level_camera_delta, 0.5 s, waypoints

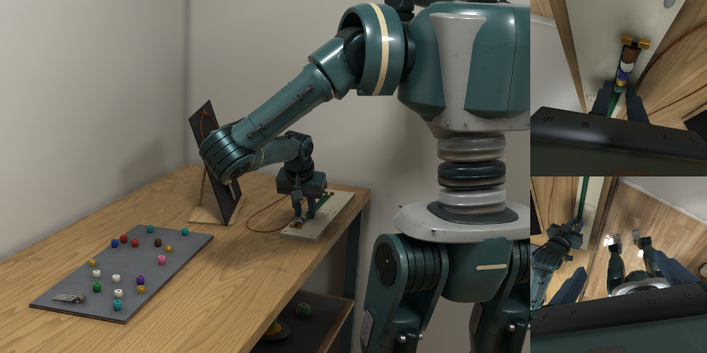R 299 240 1621, 0 100 0, 97 0 24, 110. L 118 572 1646, 16 89 42, -94 1 35, 25. Base. Camera 601, 1 28 96, 100 -4 0

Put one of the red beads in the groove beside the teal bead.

R500500500 L428461433478526533505 B500500500
